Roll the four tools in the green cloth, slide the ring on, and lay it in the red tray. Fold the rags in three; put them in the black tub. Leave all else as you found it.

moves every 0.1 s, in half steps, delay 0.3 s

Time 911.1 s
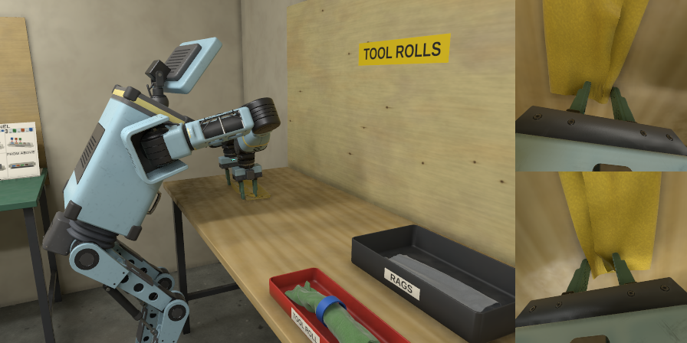C514 R487631649506600503594494534038e501541581 L468630703506600501406507466035e406575752

R504506501500500500495 L500508502500500502496
R504506501 L500506502
R502506500500500500496 L500508500498500502495
hold
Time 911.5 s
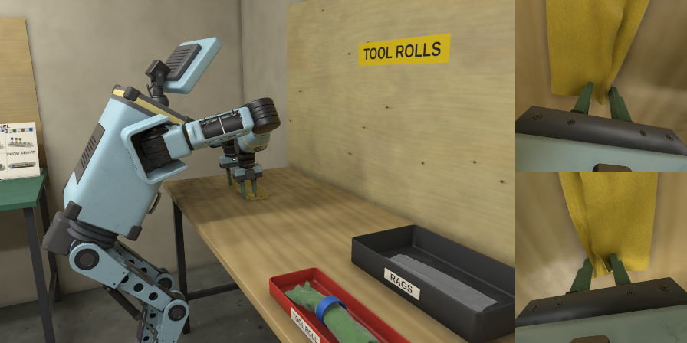C514 R487631649506600503594493534029e502542581 L469630704507600502406507466027e406575752

R502506500500500502495 L500508500500500502496
L500506502
R500508500500500502496 L498508502500500502496
R502508500 L500508502
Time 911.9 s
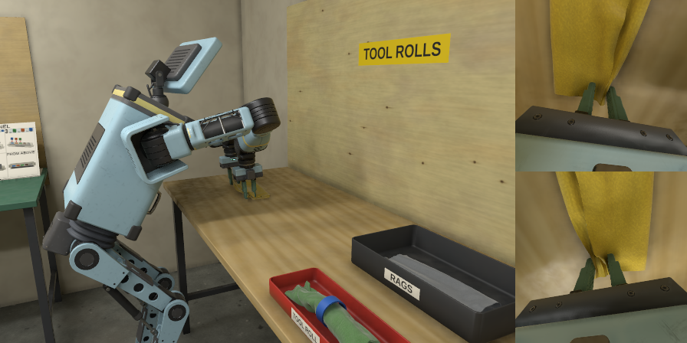C514 R488631650506600503594493534020e502542581 L469630704507600501406507466019e406575752

R500506498500500500495 L500506500500500502495
hold
R500508500500500502496 L500508500500500502496
L500506500
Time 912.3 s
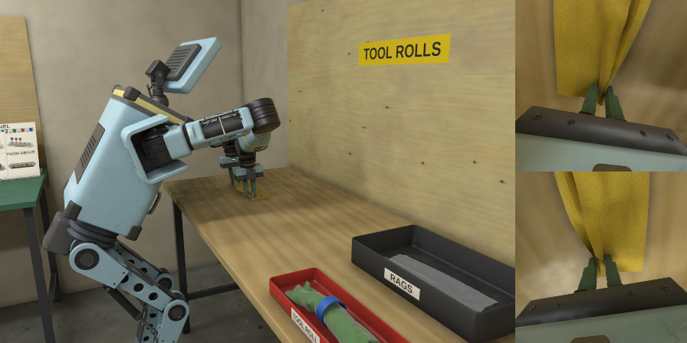C514 R488631650507600504594493534012e502542581 L469630704507600501406507466012e406575752

R502506498500500502495 L502506502500500502495
R502508498500500502495 L504506503500500502495
hold
R502506500
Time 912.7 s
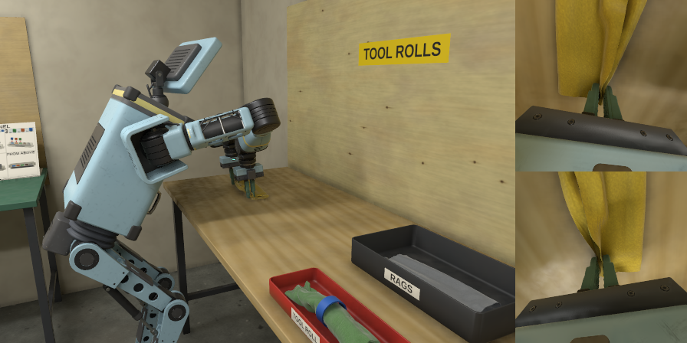C514 R489631650506600504594493534007e502542581 L470630704506600501406506466005e406575752

hold
R502508498 L502508500500500500490
hold
L500506500
hold
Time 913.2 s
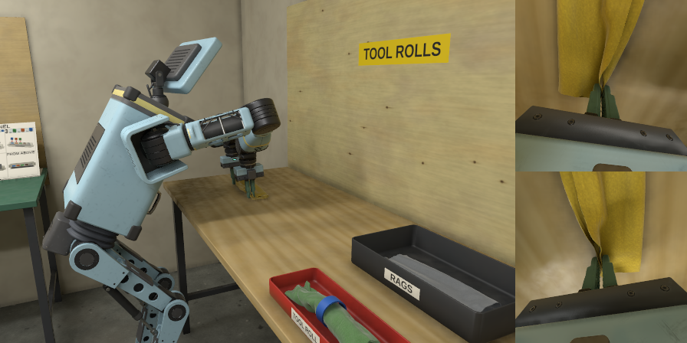C514 R489631650506600504594493534007e502542581 L470630704506600501406506466004e407575751

L502506502
R504506501
L502508502
hold
R502508498
L502506500
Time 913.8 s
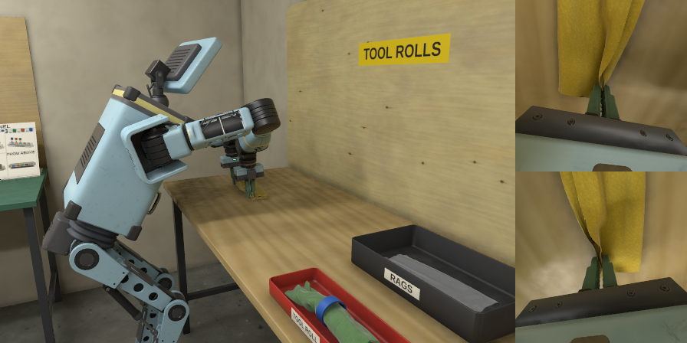C514 R489631650506600504594493534007e502542581 L470630704506600501406506466004e407575751

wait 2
R502500498 L502500502498498500500
R504492501500500498500 L504492503498498498500
R504482501 L504482501499498496500
R504472499502498498500 L506472501499498494500
R511464496505498497500 L511466498499498494500
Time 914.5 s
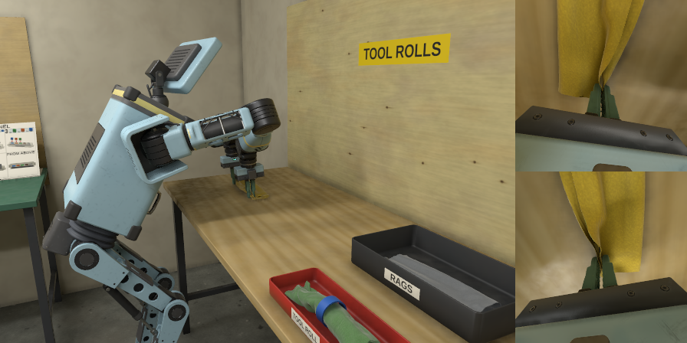C514 R489630650506600504594493534007e502541580 L470630704506600501406506465004e406575752

R521458496505498495500 L517460495499498494500
R532454492506498493500 L526454491502498492500
R539452490506496491500e494472468 L533452488502498490500
R541450488504496491500e493468466 L536450485502498488500
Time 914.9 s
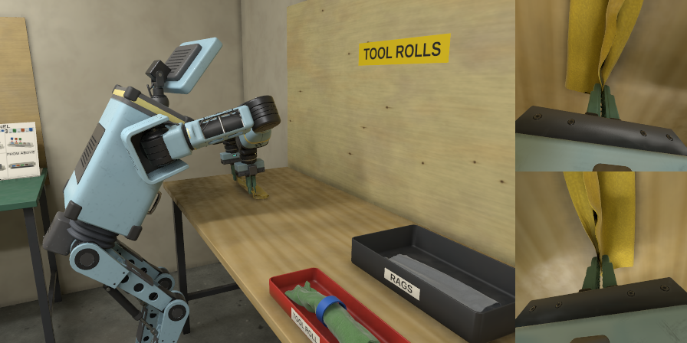C514 R491624650508599506593490535007e501538576 L472623704511599500407510464004e407572752

R540450486504498491500 L536450485502498490500
R540450484506498493500 L536450483502498490500
R543450480506498493500 L539450479502498490500
R546446477506498493500 L541446478502498492500
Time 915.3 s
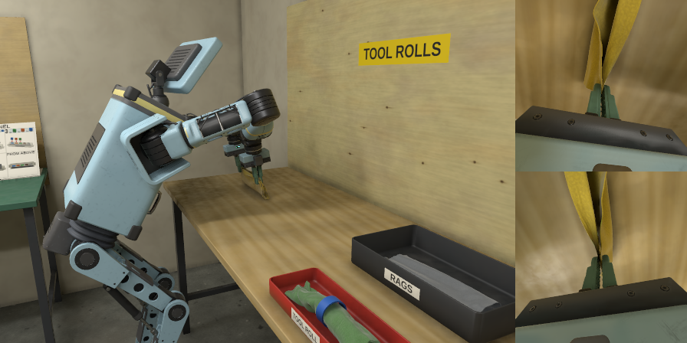C514 R500612647515598511591482536007e500532569 L480611701519598502409518463004e412567749

R546444475504498493500 L542444476500498492500e531466478
R546446475504498493500 L542446474500498492500
R544448476506498493500 L540450474502498492500
R539454478505498495500 L536454475502498492500
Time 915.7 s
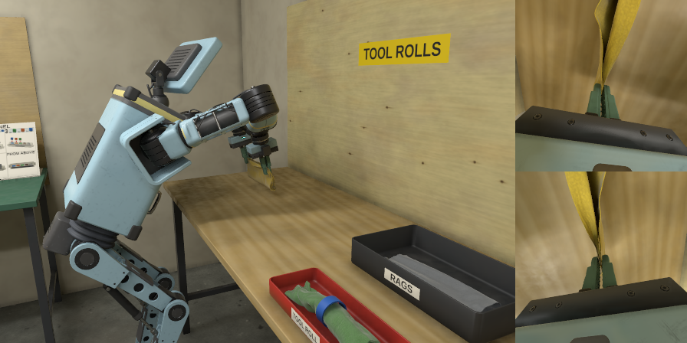C514 R508602643519597515590477537007e499529559 L487601696524597503410523462004e418561745

R535460479503498495500e499510467 L533460480502500492500
R526472485503498495500 L523472486501500494500
R516484491 L516482491
R509492496500498498500 L507492497500498498500
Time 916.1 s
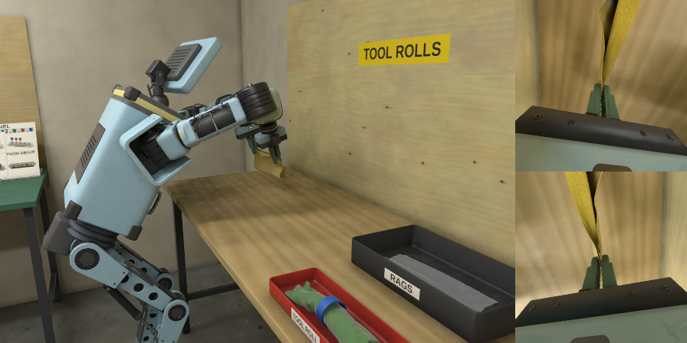C514 R517591638523596518588472538006e497529551 L496590691529596503412528461004e425556739

L502498500
R500500500
L500500500
hold
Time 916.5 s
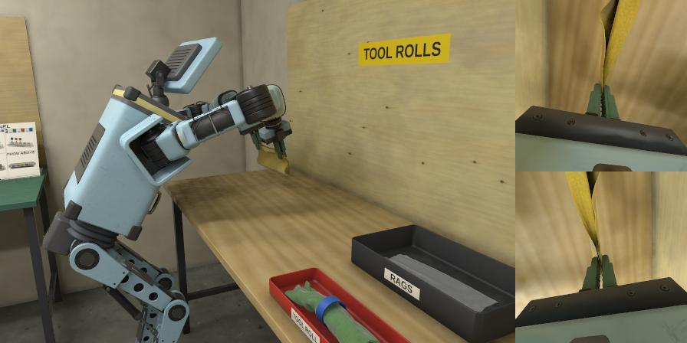C514 R520588636525595520587469539006e497530549 L498587689531595504413530461004e426555737

hold
B500499500
B500498500
B500496500
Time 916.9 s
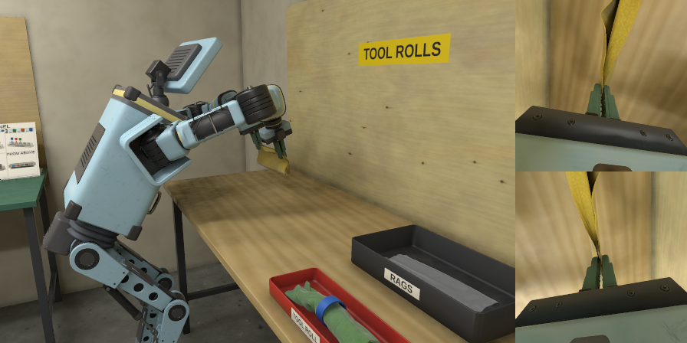C514 R520588636525595520587469539006e497530549 L498587689531595504413530461004e426555737

B500494500
B500492500
B500490500
B500488500
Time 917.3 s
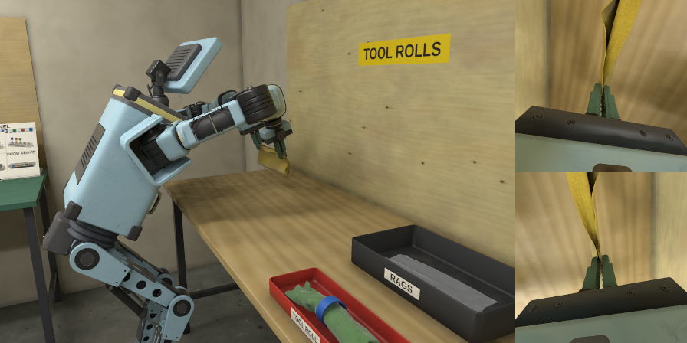C514 R521588635525595520587469539006e498530547 L499587688532595504413530461004e427555736

B500487500
B500485500
B500484500
B500482500
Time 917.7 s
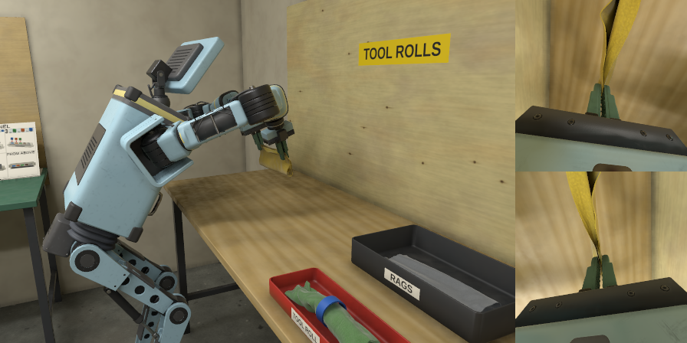C514 R523588631525595520587469539006e500530543 L501587684532595504413530461004e429555731

B500480500
B500478500
B500477500
B500475500
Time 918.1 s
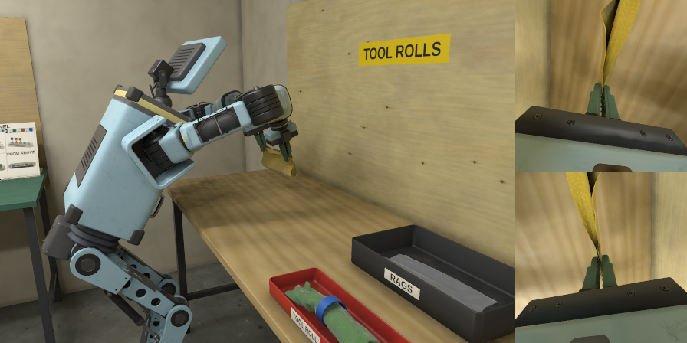C514 R526588624525595520587469539006e503530536 L504587677532595504413530461004e433555724

B500474499
B500473499
B501472500
B501470500
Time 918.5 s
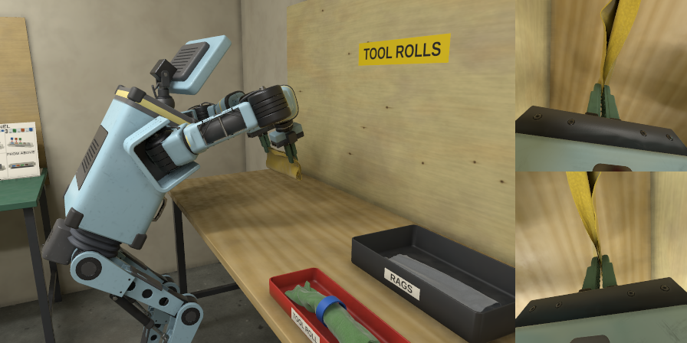C514 R530588615525595520587469539006e508530526 L509587668532595504413530461004e437555715

B500469500
B500467500
B500466500
B500466500
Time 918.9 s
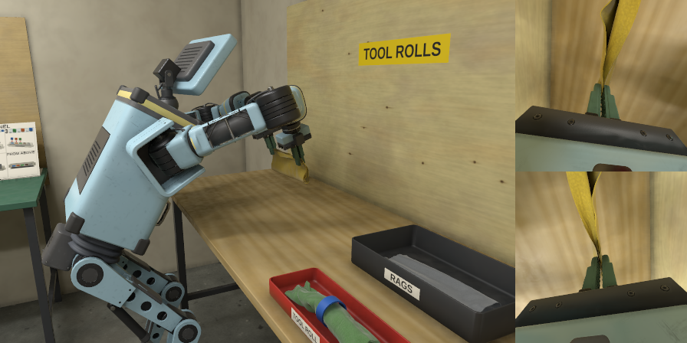C514 R536588604525595520587469539006e514530515 L515587657531595504413530461004e443555703

B500465500
B500464500
B500462500
B500462499
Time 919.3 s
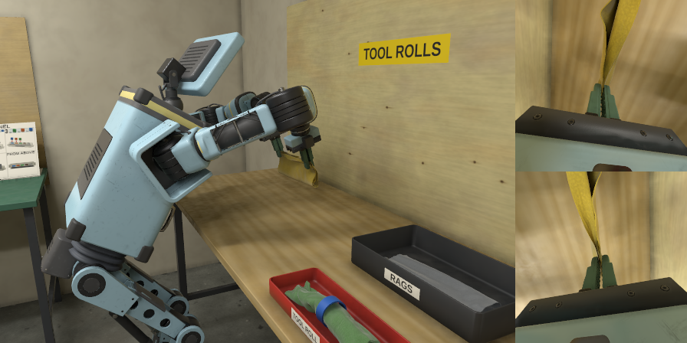C514 R543588590525595520587469539006e520530501 L521587643531595504413530461004e450555690

B500462499
B500461500
B501460500
B501460500
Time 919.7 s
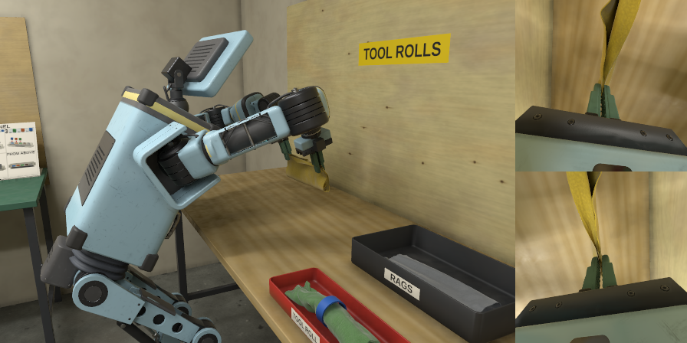C514 R550588575525595520587469538006e527530486 L528587628531595504413530461004e457555675

B500459500
B500459500
B500459500
B500460499
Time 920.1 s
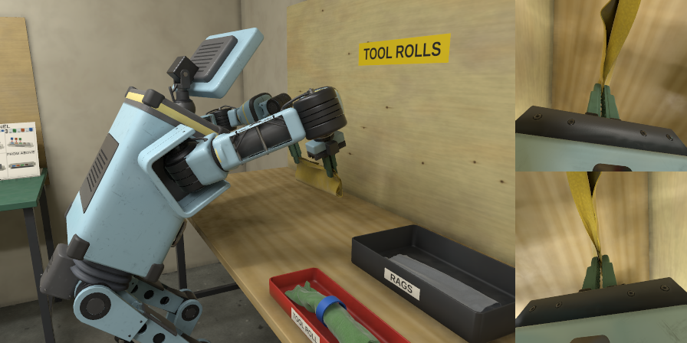C514 R558588560525595520587469538006e535530471 L536587613531595504413530461004e465555659

B500459499
B500459500
B500459500
B500459500
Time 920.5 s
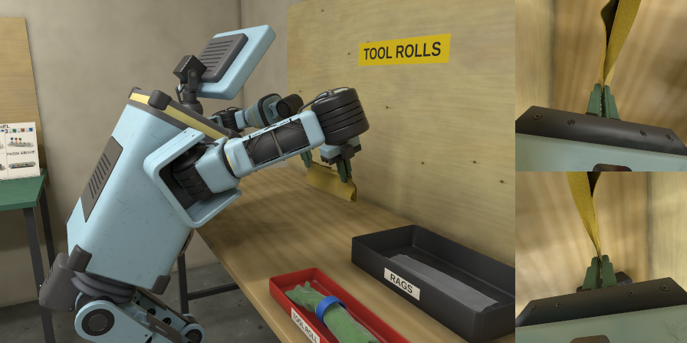C514 R565588544525595520587469538006e543530454 L544587597531595504413530461004e473555643

B500460500
B501460500
B501460500
B500461500
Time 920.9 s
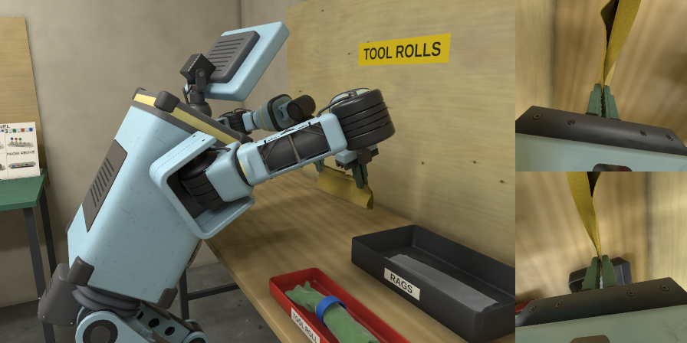C514 R573588527525595520587469538006e550530438 L551587580531595504413530461004e480555627

B500462500
B500462499
B500463499
B500464500
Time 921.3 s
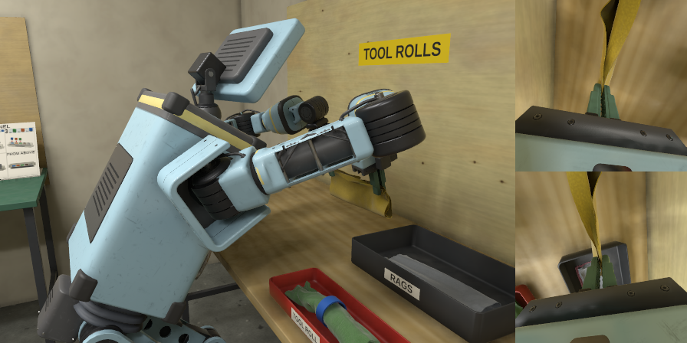C514 R581588512525595520587469538006e558530423 L559587565531595504413530461004e488555612

B500465500
B500466500
B500466500
B500467500
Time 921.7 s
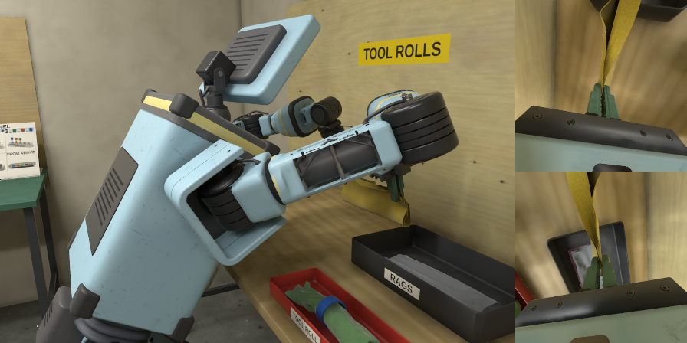C514 R588588496525595520587469538006e565530409 L567587549531595504413530462004e495555598

B500469500
B500471500
B501472500
B501473500
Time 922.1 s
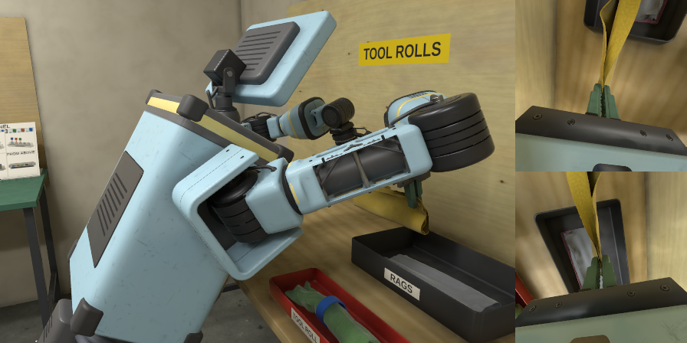C514 R594588484525595520587469538006e571530396 L572587537531595504413530462004e501555585

B500474499
B500476499
B500478500
B500479500
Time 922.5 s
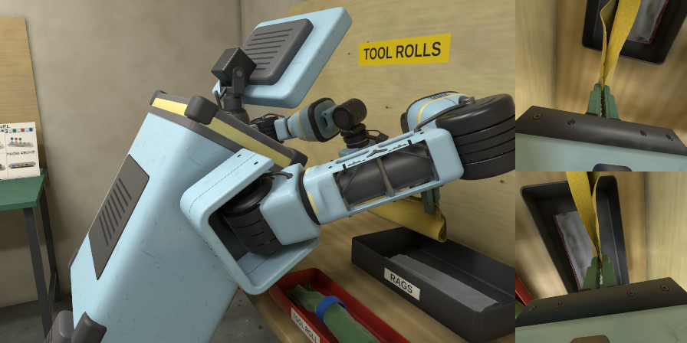C514 R599588474525595520587469538006e576530385 L578587527531595504413530462004e507555574

B500480500
B500482500
B500484500
B500486500
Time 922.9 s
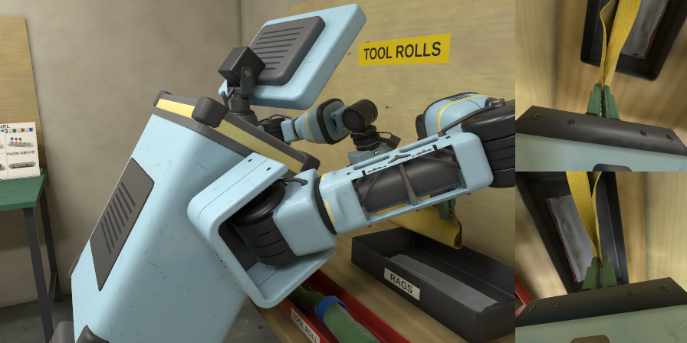C514 R603588465525595520587469538006e580530377 L582587518532595504413530462004e511555566

B500488500
B500489500
B500490500
B500492500
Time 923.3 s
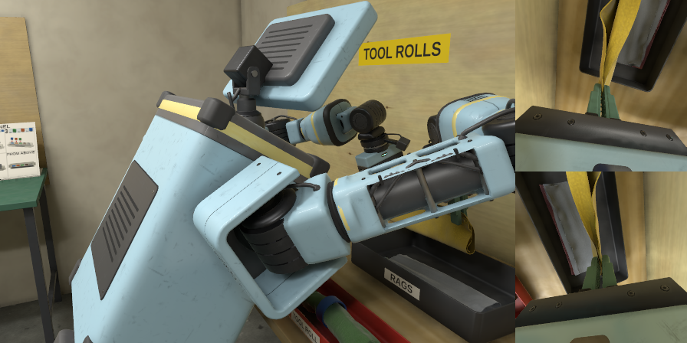C514 R606588459525595520587469538006e583530371 L585587512531595504413530462004e513555560

B500495500
B500497500
hold
hold
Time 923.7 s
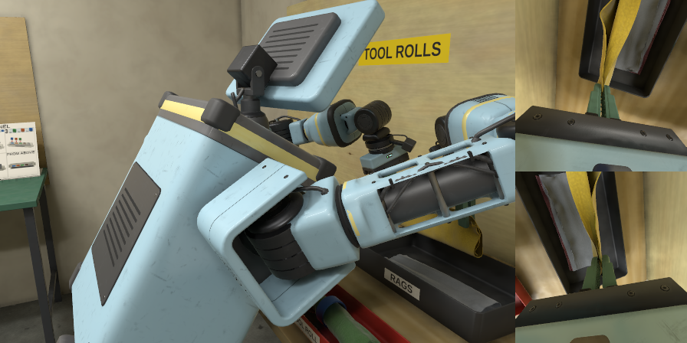C514 R608588455525595520587469538006e584530368 L587587508531595504413530462004e515555557

L502500498
R509506496 L509506496500500502500
R520514492500500502500 L518514492
R533524487499500504500 L530524486499500504500
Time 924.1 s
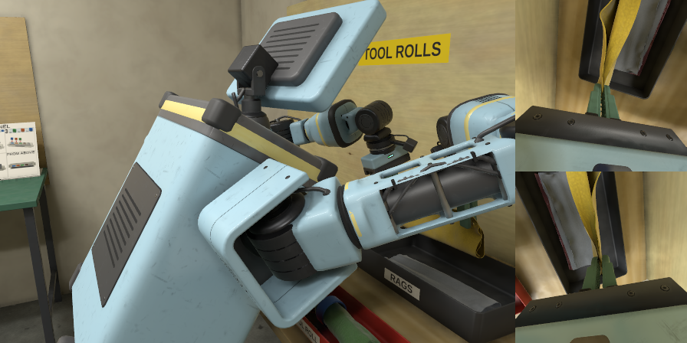C514 R608588455525595520587469538006e584530368 L587587508532595504413530462004e515555557

R540528484499498506500 L537530481499498504500
R538534483 L533534480499498504500
R528534485499500504500 L526532481499500504500
R517534489497500504500 L515532485499500504500
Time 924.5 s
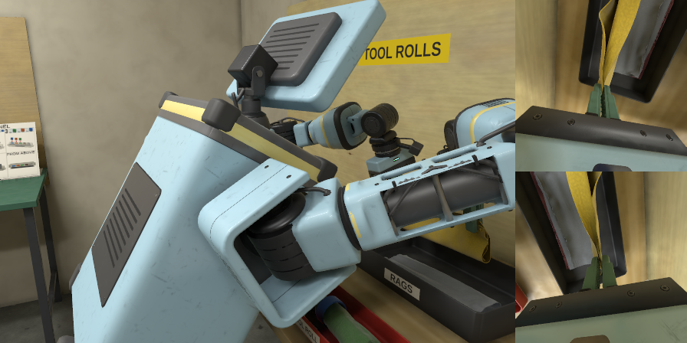C514 R613591453523595519588471538006e586534366 L591591506529596503412528461004e520557552

R508532491495500503500 L508534489499500504500
R503534495e503506505 L503534495499498504500
R501534496496500501500 L501534496499498504500
R493534494495500503500 L493534494499500504500
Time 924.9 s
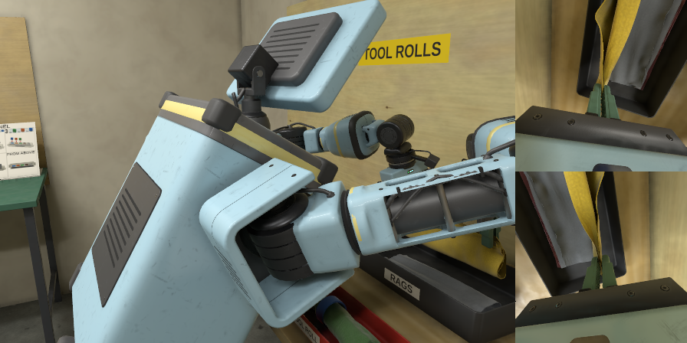C514 R618599450519597518589475539007e587538366 L596598502526597503411525461004e523560547

R487534493497500505500 L487534493499500504500
R482534490 L481534492499500504500
R476534489497500504500 L476534489499500506500
R474534488497500505500 L474532488499500506500
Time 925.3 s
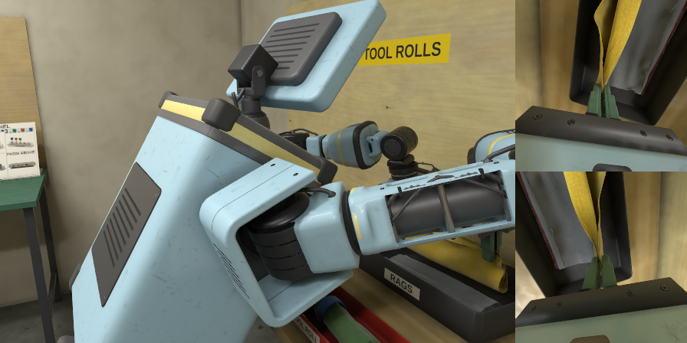C514 R618606449517597515589478540007e588540367 L596605501523597502411522460004e524564547

R476532489497500504500 L476532489499500506500e497510504
R478532489497500504500 L476532489499500504500
R475530491497500504500 L476528489499500504500
R475528491497500504500e500504498 L475526491499500504500
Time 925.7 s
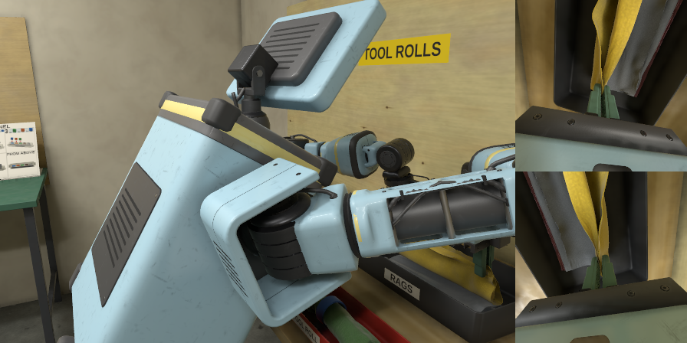C514 R612614446514598513590482540007e588543365 L590614498518598502410517460004e523568548

R478524489e499500496 L477524491499498504500
R480518490498500502500 L479520492
R481516492497500504500 L482516490502500502500
R485514495497500504500 L485514493499500504500
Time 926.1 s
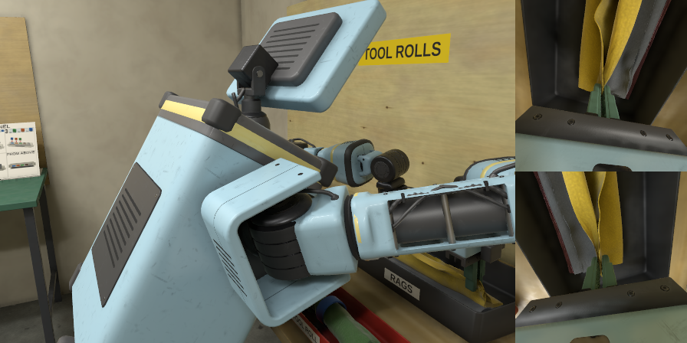C514 R608620444512599511590485540007e588544365 L586619496516599501410515460004e521571549

R489512496497500504500 L489512494499500506500
R495506497 L494508499
hold
L500500500
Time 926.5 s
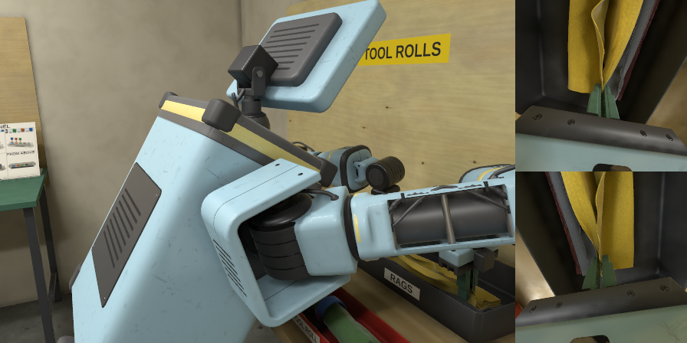C514 R604624442510599509591487541007e588545365 L582623494513599501409512460004e521572549

R500500500
R500500500500500500504 L500498500500500500510
R498500500500500502500 L498498500498500502506
R496498499499500504510 L496498499498500502516
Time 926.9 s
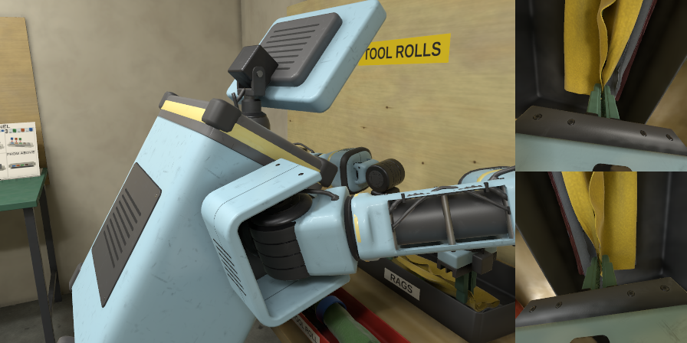C514 R603624442510599509591488541007e588545365 L582623494512599501409512460004e521573549

R495496497499500504500 L495498497499500504500
R493496496497500504506 L493496496499500506516
R493496496497500505500 L493496496497500505500
R493498496497500505507 L493498496497500504507
